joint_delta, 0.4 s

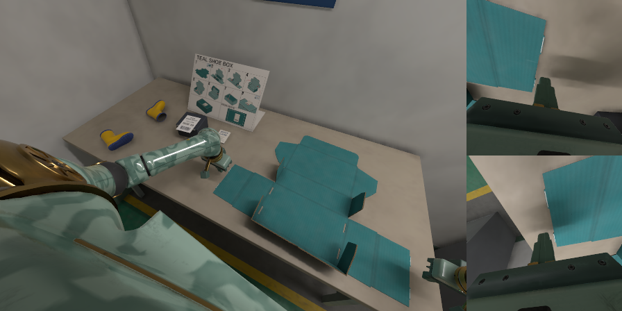R joints 27 42 -35 80 66 -80 39, 488 -370 826, 25 1 -97, -5 100 0, 0. L joints 17 41 -28 91 62 -87 51, 447 350 826, 24 1 -97, -5 100 -1, 0. Torso joints 423. Base. Head 35 50. Camera 103 44 1456, 53 37 -77, 57 -82 0

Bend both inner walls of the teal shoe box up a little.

R497473491445464554459500 L494477489452455558466501 B500500500
